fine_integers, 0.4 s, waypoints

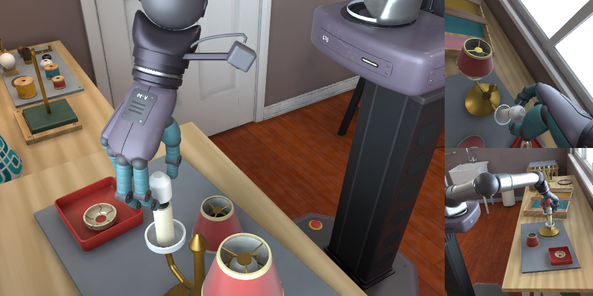R 589 155 225, -15 -9 -98, 86 48 -17, 38, tips 14 20 124, 24 73 125, 6 74 125, -10 40 66, -22 39 60. Base. Camera 732 566 608, -40 -69 -60, -87 50 0
58862,15522,22523,-15439,-26239,2312,3804,1449,2046,12422,2391,7349,12481,606,7351,12485,-996,3993,6624,-2160,3865,5989,0,0,0

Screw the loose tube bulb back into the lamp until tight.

58893,15496,22497,-14900,-26567,2300,3009,1549,2546,12422,2391,6949,12481,606,6951,12485,-1010,4019,6526,-2137,3860,5995,-46,-4,0
